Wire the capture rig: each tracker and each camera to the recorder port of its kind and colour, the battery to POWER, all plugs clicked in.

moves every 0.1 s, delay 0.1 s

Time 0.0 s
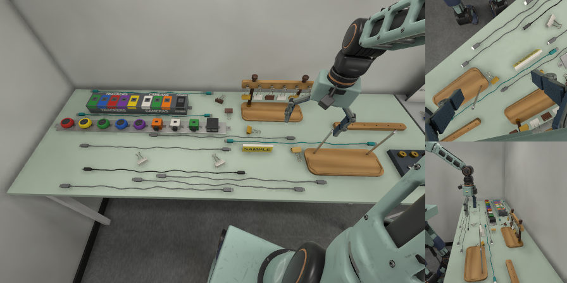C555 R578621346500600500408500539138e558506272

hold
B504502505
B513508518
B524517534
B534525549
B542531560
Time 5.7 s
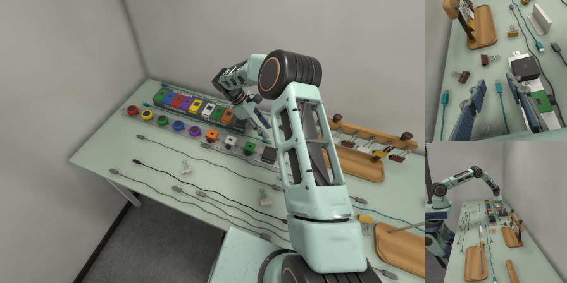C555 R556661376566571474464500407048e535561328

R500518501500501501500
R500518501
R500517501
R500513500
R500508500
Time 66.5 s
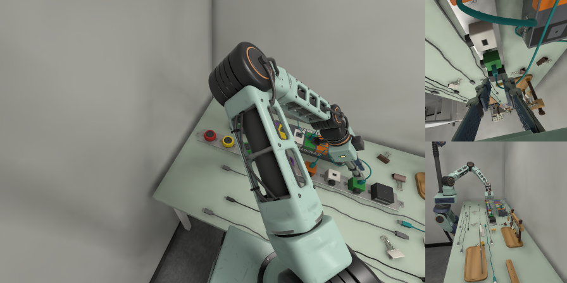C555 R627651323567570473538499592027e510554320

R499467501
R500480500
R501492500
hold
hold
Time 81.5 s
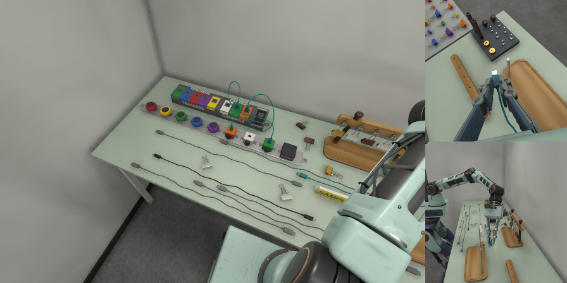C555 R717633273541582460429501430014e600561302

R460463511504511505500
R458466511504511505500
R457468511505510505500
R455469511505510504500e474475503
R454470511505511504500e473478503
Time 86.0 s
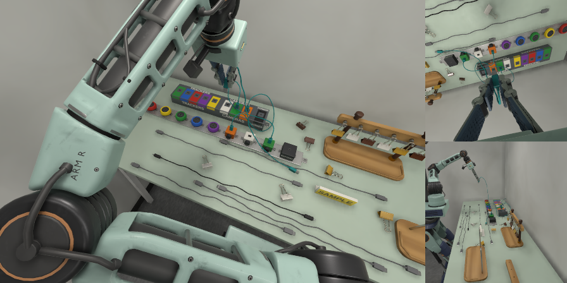C555 R510585358517589543408498540014e456560260

R530547512506500497500e494526506
R530547510506500497500e495526506
R528548509506500497500e496527506
R526549509506500497500e497528507
R524550508506501497500e498530507
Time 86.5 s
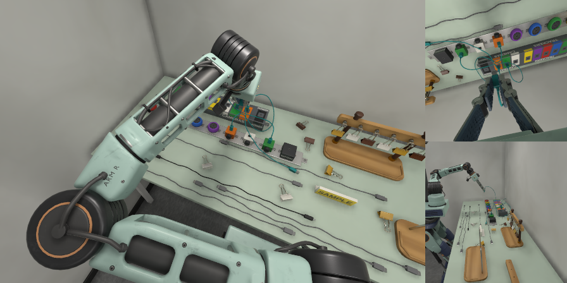C555 R524611365521583552408498540014e453574264

R523551507506501497500e499533507
R520550505506500497500e499536505
R517550504506500497500
R513545503505500498500e502536501
R510540503504500498500e503534500
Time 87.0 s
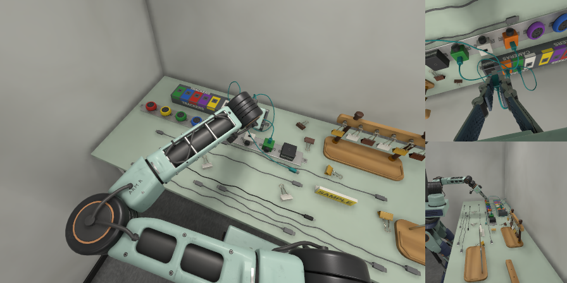C555 R534635369525576560408498540014e452592266

R507531502e503529499
R504525501501500499500e503523498
R503520502501500499500e502516498
R502518502501500499500
R501513501501500500500
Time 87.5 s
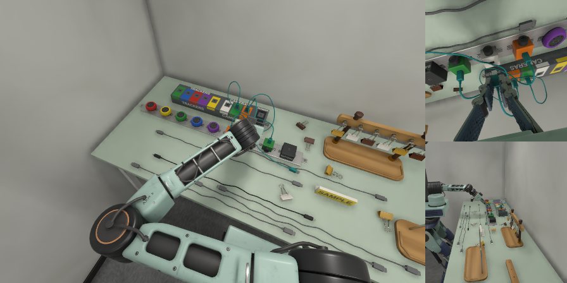C555 R538654370527571565408499540014e454607266

R500507500
R501503500
hold
hold
hold
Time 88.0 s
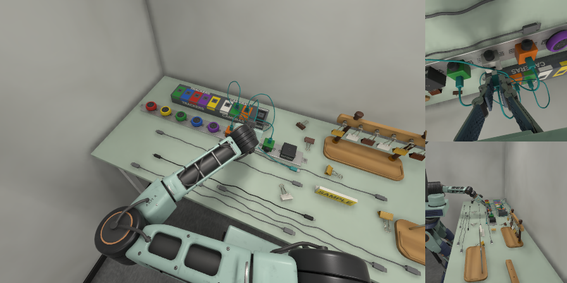C555 R538658371527571565408498540014e454609265

R502500501
R505501503
R508501505500501499500
R509501505e502494510
R507504503e501491509
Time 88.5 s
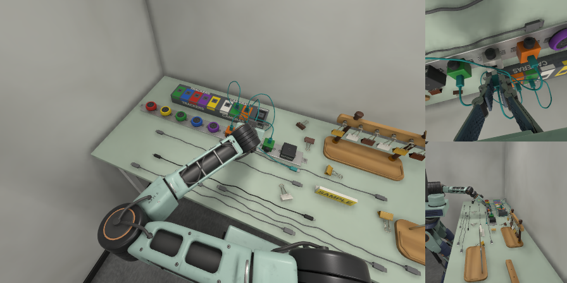C555 R540658372528571565408499540014e455610268

R503506501e500492505
R498505500
R494504499
R492502498
R491501497
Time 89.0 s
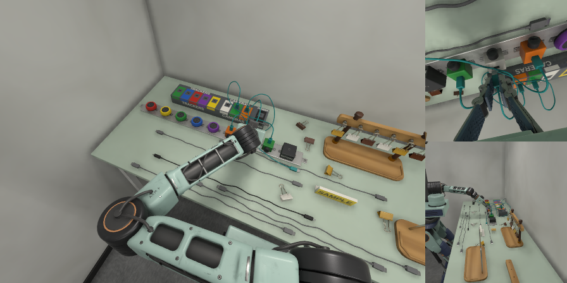C555 R542660373528571565409499541014e455607269

R490500496
R490500497
R492500498
R496500499
R502500501
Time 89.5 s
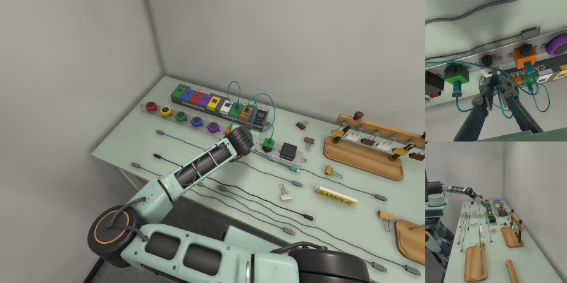C555 R536661371528570565409499541014e453605264

R507500502
R508500502
R506500502
R503500501
hold
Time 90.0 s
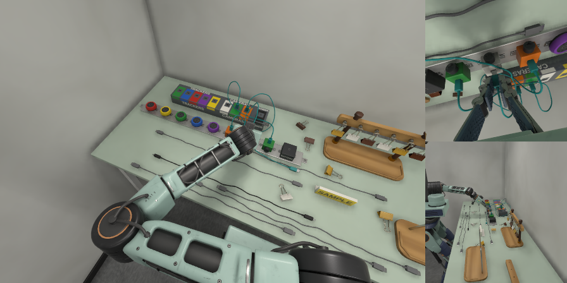C555 R539661372528571565409499541014e454606267

hold
hold
R500502500
R500503500
R500504500
R500504500
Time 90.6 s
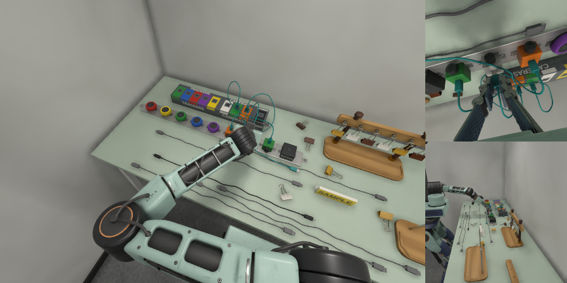C555 R539661372528571565409499541014e454606267

R500504500
hold
hold
hold
R500504500
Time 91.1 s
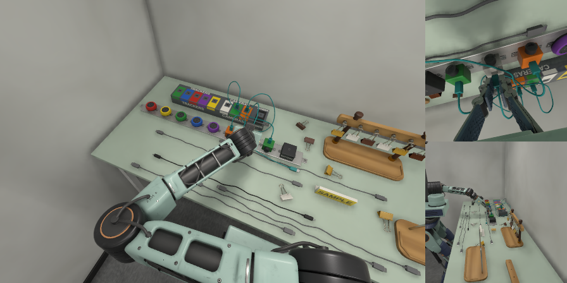C555 R539662372528570565409499541014e454607267

R500507499
R500511499499500501500
R499515499497500501500
R499517499495500501500
R499517499495499501500
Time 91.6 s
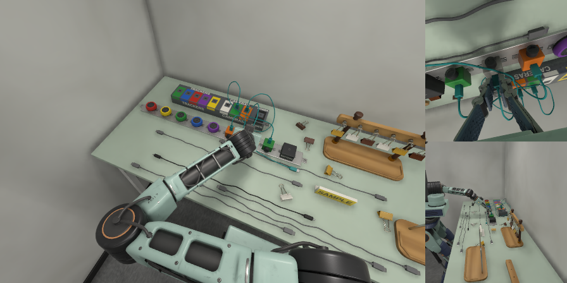C555 R539664372529570566409499541014e454609267

R500514499
R500511499496500501500
R500507500498500501500
R500504500499500501500
R500503500
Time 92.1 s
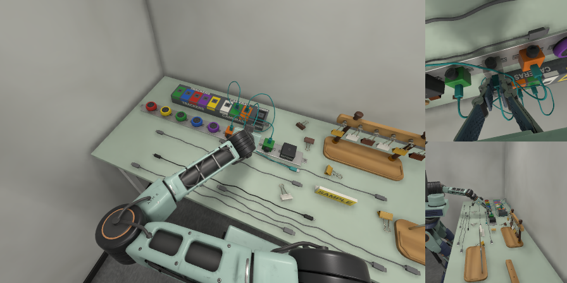C555 R539664372529570566409499541014e454609267

hold
hold
R500501500500500500500
R500499500500500500515
hold
hold
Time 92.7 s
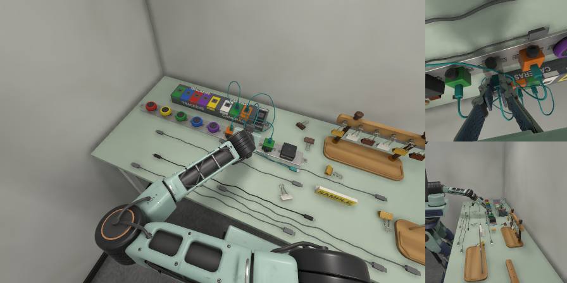C555 R539664372529570566409499541017e454609266

hold
hold
R499498498
R498495495
R496488490e496495489
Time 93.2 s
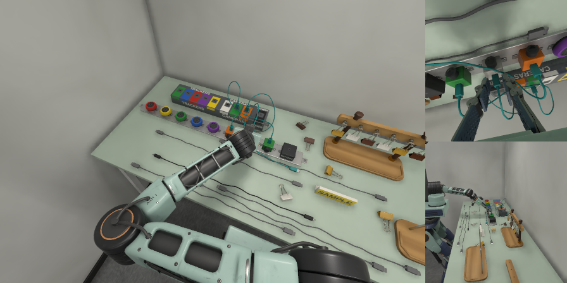C555 R539663371529570566409499541029e454608266

R494481487
R494474486498500500500
R495470488495500502500
R497468493491500504500
R500469498486500506500
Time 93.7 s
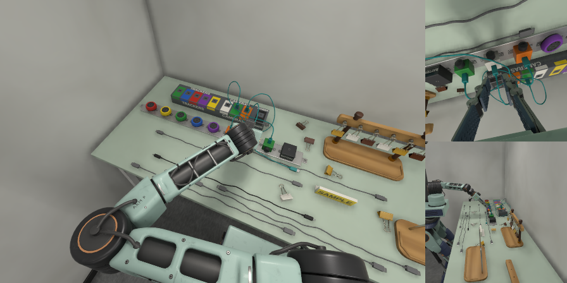C555 R536652365528572563409499540029e451598262

R502469501483500507500e513448536
R504469501483501507503
R505470499483501507500
R506469499483500508500
R508470499482500508500e528467536
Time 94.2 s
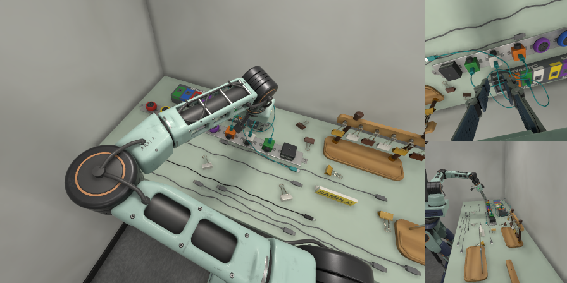C555 R537634364516592537409500541032e459571278

R509471498482500507500e530473535
R510473496483500507500e533475533
R511473495483500508500e535478532
R513474494483500508500e538481532
R514478494483499508500
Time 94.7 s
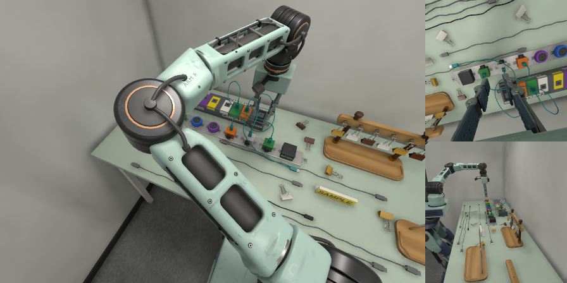C555 R543618362502600505409500542032e475555296

R516480492483499508500e544478526
R518481491483500508500e548475522
R519484490483499508500e548480520
R520488490483498507500e546488519
R519493490485494506500e539494516
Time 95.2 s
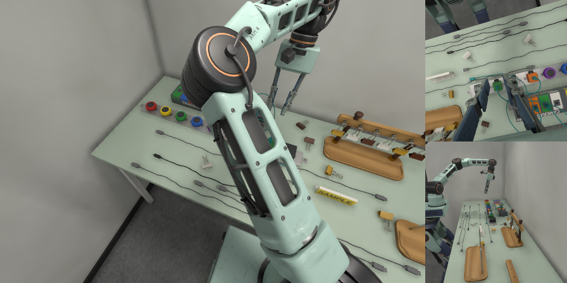C555 R552608357488595473408500540032e499545309

R518496490487490505500e534497513
R516499491488488504500e529498510
R515501492488487503500e527499509
R514504492488486503500e524501508
R514506492487486502503e520506509
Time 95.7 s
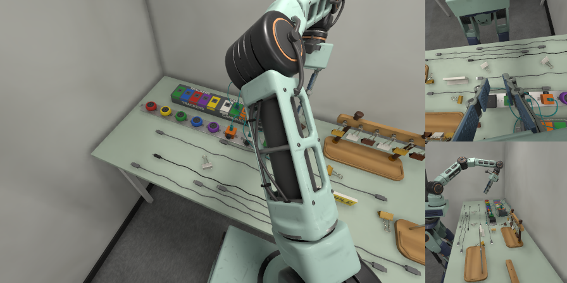C555 R561607352489584447402500521032e518543316

R513508492487486501500e512512510
R512510493487486501500
R511512493488486500500
R511513493488486499500e501515508
R510513494488486498500
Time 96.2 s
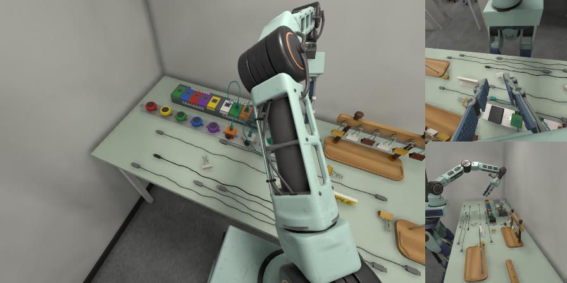C555 R568612348504569428400500495035e524550321

R510515494489485498500
R509518493492484499500
R508519491496483499500
R508521491499482499500
R508522492500481499500
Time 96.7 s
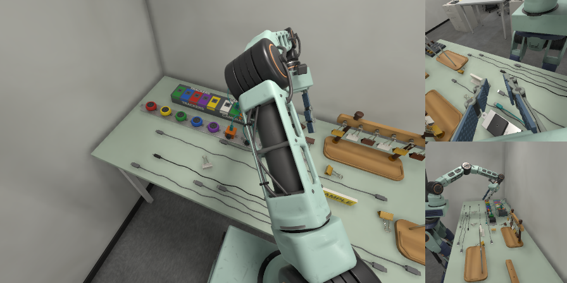C555 R573621344528557423406500466035e518555323

R507523493500480500500
R506523493501480500500
R505523493501481500500e473495486
R505524494501481500500
R504524495500481500500
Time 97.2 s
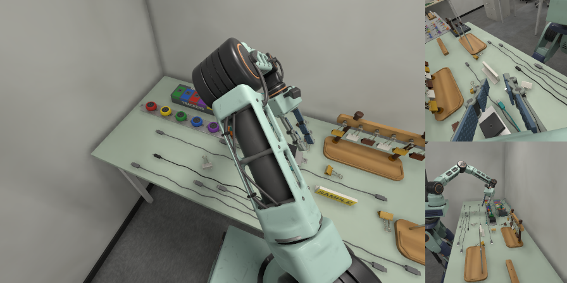C555 R577634340553557438424500435035e504552316

R503524495500481500500
R503524496501481500500
R502525496501481500500
R502525496500481500500
R502525496500482500500e478506487
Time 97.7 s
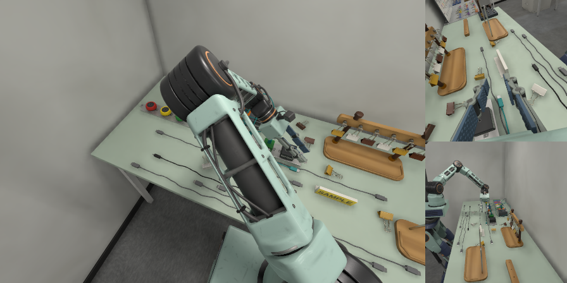C555 R579647337572557460452500412035e492551309

R501524496501482500500e477508486
R501524497501482500500e479510487
R501526497500482501500e479514488
R501526498500484501500e481518491
R500519499500490500500
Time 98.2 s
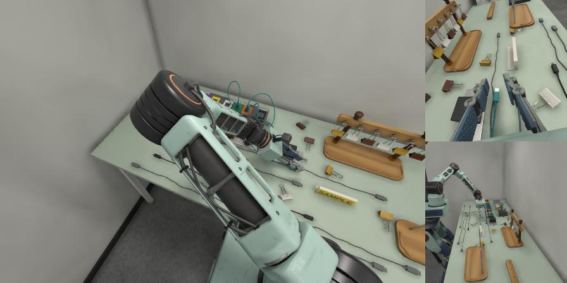C555 R579661335581557486484500401035e481556302

R500513499500494500500
R500506500
hold
hold
hold
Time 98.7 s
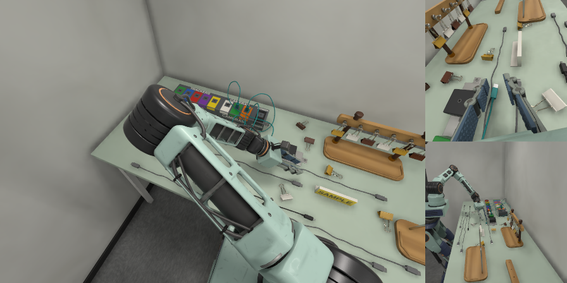C555 R579666335582557493492500400035e477562301

R499505504501500501495
R499510508503499502494
R500515510504499502500
R500517510504500502500
R500515507503500501500
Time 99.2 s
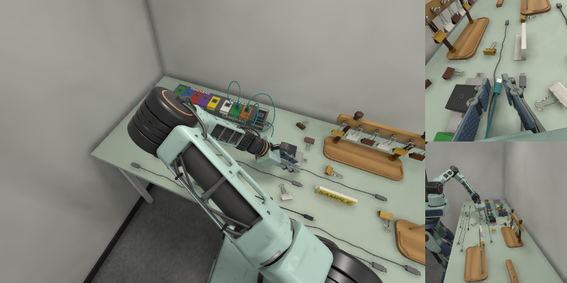C555 R579671339580559496492504400029e477564302

R500511503
R499506499
R499503498
R499503498
R499504499
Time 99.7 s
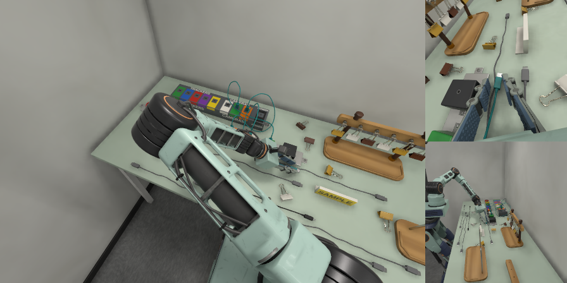C555 R579675340580560497492506400029e477568303

R499504499
R500504500
hold
hold
R500500500500500500471
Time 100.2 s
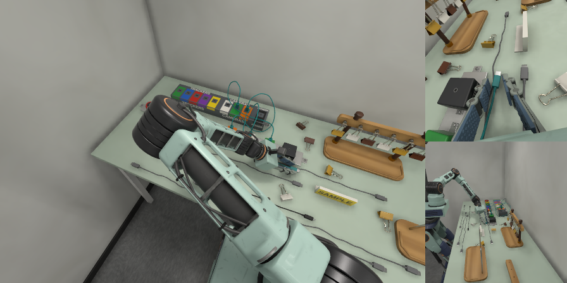C555 R579677339580560497492506400029e477570304

hold
hold
hold
hold
hold
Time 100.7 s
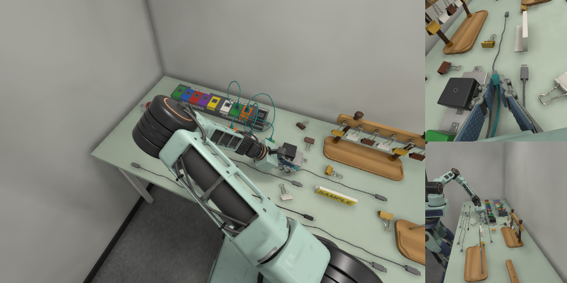C555 R579677339580560497492506400014e477570304

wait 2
R500496499
R500491499
R499486499
R499482498
R500484498
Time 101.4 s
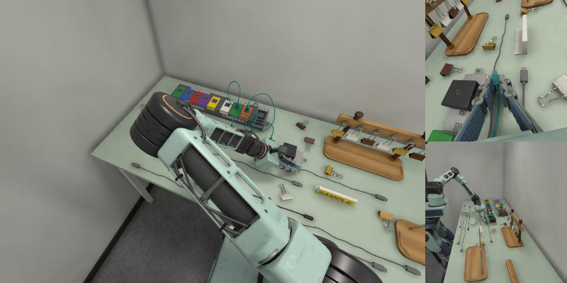C555 R579673339580560498493506400014e477566303

R500489499
R500494499
hold
hold
hold
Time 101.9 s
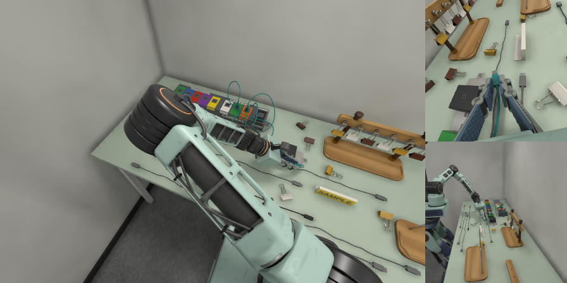C555 R579668338580560497492506400014e477562301

R500496501500500501500
R499489502500501502500
R499477504500505504500
R498467507500509507500
R496460511501512510500e536451500
